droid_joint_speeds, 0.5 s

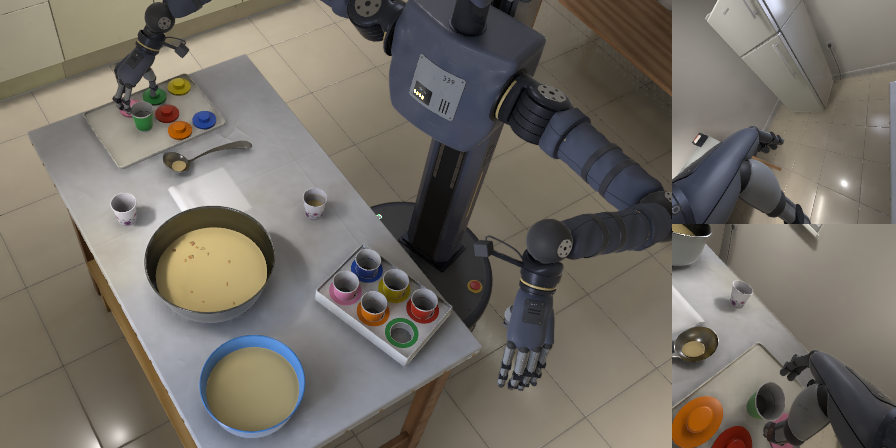R joints 54 93 -77 78 112 -33 -24, 453 -641 102, 0 0 -100, 100 -3 0, 68, tips 15 5 124, 24 88 126, 6 88 126, -10 41 66, -22 39 60. L joints 108 76 -89 100 -113 85 -126, 539 471 337, 0 0 -100, -85 -52 0, 96, tips 15 12 123, 21 -106 124, 4 -106 125, -13 -107 122, -28 -104 102. Torso joints 656. Base. Camera 1257 581 1522, -49 -34 -80, -66 75 8

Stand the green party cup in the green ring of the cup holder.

[-0.08, -0.07, -0.07, -0.07, 0.11, 0.14, -0.10, 0.30, 0.000, 0.004, 0.000, 0.000, -0.002, 0.000, 0.000, -0.004, 0.000, 0.000, 0.000, 0.000, 0.000, 0.000, 0.000, 0.00, 0.00, 0.00, 0.00, 0.00, 0.00, 0.00, 0.00, 0.000, 0.000, 0.000, 0.000, 0.000, 0.000, 0.000, 0.000, 0.000, 0.000, 0.000, 0.000, 0.000, 0.000, 0.000, 0.000, 0.000, 0.000, 0.000]
